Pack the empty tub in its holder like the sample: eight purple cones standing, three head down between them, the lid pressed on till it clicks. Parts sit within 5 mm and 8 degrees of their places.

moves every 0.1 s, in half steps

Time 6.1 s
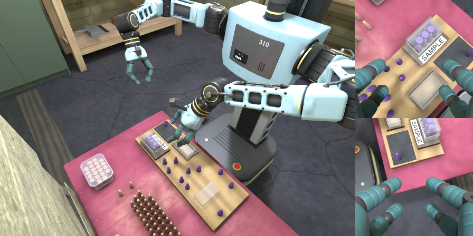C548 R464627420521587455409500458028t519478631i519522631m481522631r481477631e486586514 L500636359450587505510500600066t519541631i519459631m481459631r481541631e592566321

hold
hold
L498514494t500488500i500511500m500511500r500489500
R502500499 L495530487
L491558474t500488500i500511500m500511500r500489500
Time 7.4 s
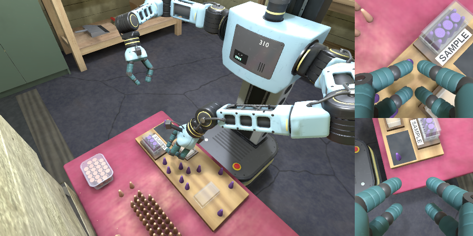C548 R464628420521587455409500458028t519478631i519522631m481522631r481477631e486586514 L497653352450587505509500600000t519509627i519495626m481494626r481506626e588574320

Lt500506502i500492503m500492503r500508503
L502496499t500513503i500483505m500484504r500515504
L502490499t500516502i500480503m500481503r500519503
L502482499
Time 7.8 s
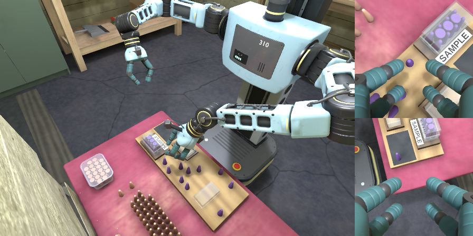C548 R464628420521587455409500458028t519478631i519522631m481522631r481477631e486586514 L497652352450587505509500600030t519524631i519478631m481478631r481522631e588574320

L503464501
L503450501t500502500
L503448501i500499500
L502454499
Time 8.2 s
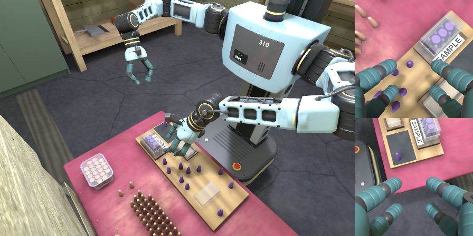C548 R464628420521587455409500458028t519478631i519522631m481522631r481477631e486586514 L497645352450587504509500600040t519528631i519472631m481472631r481528631e590571320

L502470499
hold
hold
hold
L505510496t500494500i500506500m500506500r500494500
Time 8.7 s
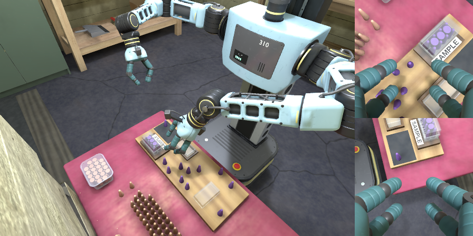C548 R464628420521587455409500458028t519478631i519522631m481522631r481477631e486586514 L497641352450587504509500600040t519528631i519472631m481472631r481528631e591570320

L511522488t500497499i500503499m500504499r500496499
L518540479t500489497i500516496m500517495r500483495e510514492
L524552470t500495500i500504500m500505500r500495500e512516492
L524550472t500497501i500503501m500503501r500497501e514518491
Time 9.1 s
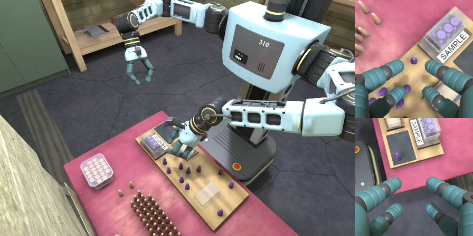C548 R464628420521587455409500458028t519478631i519522631m481522631r481477631e486586514 L499647348450587505509500600021t519519629i519482629m481483629r481517629e593572319

L520538478t500499502i500501502m500500502r500500502
L513520489t500494498i500510497m500510497r500490497
L507510495t500483493i500525489m500525489r500475489
Lt500496499i500504499m500504499r500496499
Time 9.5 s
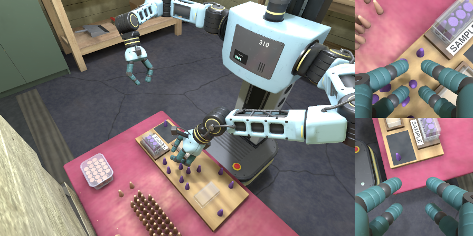C548 R464628420521587455409500458028t519478631i519522631m481522631r481477631e486586514 L501652346450587505509500600013t519516630i519486629m481487629r481514629e594574318

Lt500505502i500493503m500492503r500508503
Lt500508504
Lt500505502i500492503
hold
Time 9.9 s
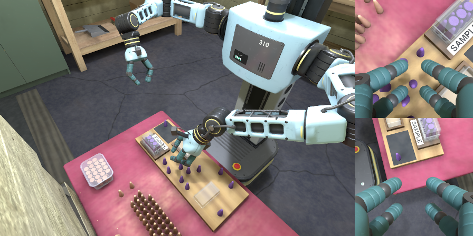C548 R464628420521587455409500458028t519478631i519522631m481522631r481477631e486586514 L501653346450587504509500600016t519516631i519485630m481484630r481516630e594574318

hold
L500506500
L500516500
L500532500
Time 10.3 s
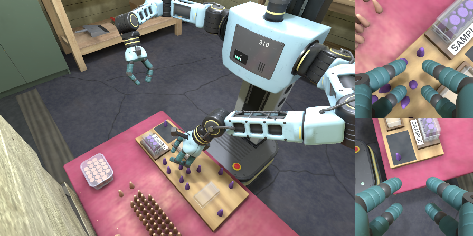C548 R464628420521587455409500458028t519478631i519522631m481522631r481477631e486586514 L501654346450587504509500600018t519517631i519483631m481483631r481517631e594575318

L499542498
L500542500
L500532500
hold
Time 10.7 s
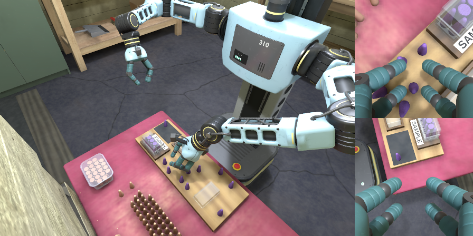C548 R464628420521587455409500458028t519478631i519522631m481522631r481477631e486586514 L501661345450587504509500600018t519517631i519483631m481483631r481517631e592579318

L502506499
hold
hold
Lt500495500i500504500m500504500r500496500
hold
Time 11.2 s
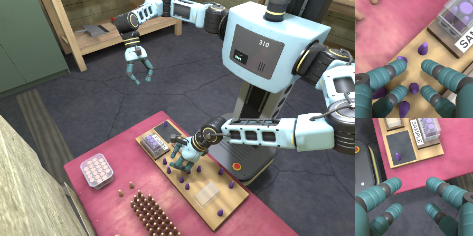C548 R464628420521587455409500458028t519478631i519522631m481522631r481477631e486586514 L501662345450587504509500600014t519515631i519485631m481485631r481516631e592579318

L504500501t500495500i500504500
Lt500495500i500504500m500504500r500496500
Lt500495500i500504500m500504500r500496500
Lt500495500i500504500
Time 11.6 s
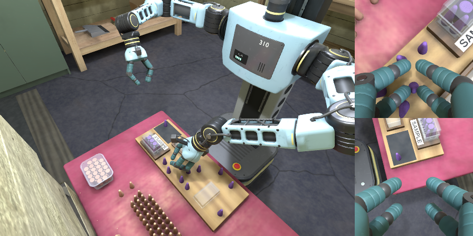C548 R464628420521587455409500458028t519478631i519522631m481522631r481477631e486586514 L501662345450587504509500600003t519509631i519489631m481489631r481511631e592580318

Lt500495500i500504500m500504500r500496500
Li500504500m500499500r500501500
Li500504500m500499500r500501500
Lt500498499i500502499m500503499r500497499
Lt500497498i500504498m500506498r500494498
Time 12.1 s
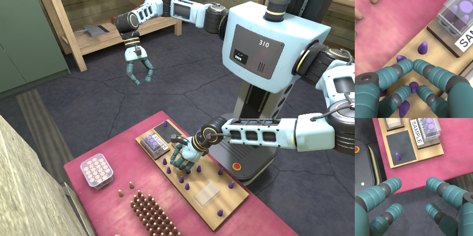C548 R464628420521587455409500458028t519478631i519522631m481522631r481477631e486586514 L501662345450587504509500600000t519506631i519492631m481489631r481511631e592580318

Lt500496498i500505497m500506498r500494498
L500496500i500505498
L502482499t500497499
L501464502e506480500
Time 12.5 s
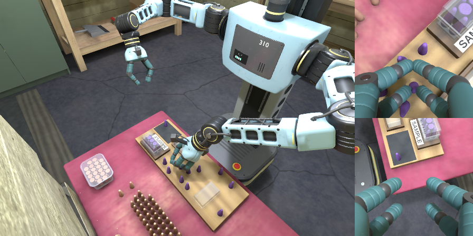C548 R464628420521587455409500458028t519478631i519522631m481522631r481477631e486586514 L501660345450587504509500600000t519505631i519492631m481490631r481510631e592579318

L501438510e511468500
L500424523e508462504
L500440553e491468510
L498470584i500504498e466476518
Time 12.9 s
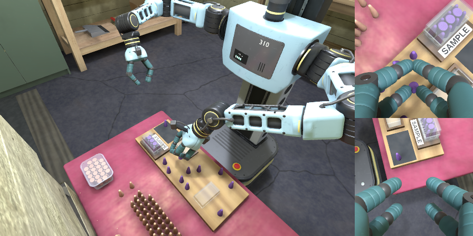C548 R464628420521587455409500458028t519478631i519522631m481522631r481477631e486586514 L501649351450587504509500600000t519505631i519492631m481490631r481510631e593573318

L496494603e449486524
L497502605e442494529
L498504585t500498498
L500502561t500498498
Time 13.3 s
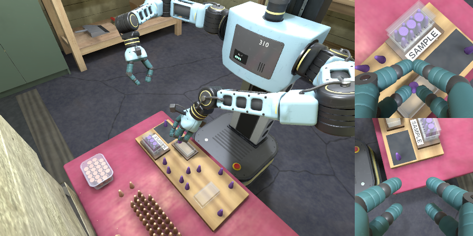C548 R464628420521587455409500458028t519478631i519522631m481522631r481477631e486586514 L500650368451587504509500600000t519505630i519492631m481490631r481510631e584571323

L502500535t500498499
hold
hold
L502500499
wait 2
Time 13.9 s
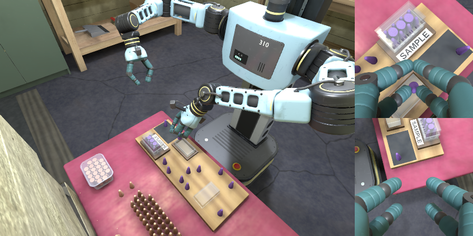C548 R464628420521587455409500458028t519478631i519522631m481522631r481477631e486586514 L500650371450587504509500600000t519505631i519492630m481490631r481510631e582572324

L502506499i500503498
L501514497t500498499
L499526498
L499534498i500503499
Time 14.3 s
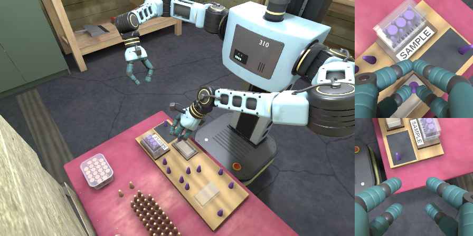C548 R464628420521587455409500458028t519478631i519522631m481522631r481477631e486586514 L500653371451587504509500600000t519505630i519492630m481490631r481510631e581573324

L500540500
L498542501e485520505
L498534501
L498524501
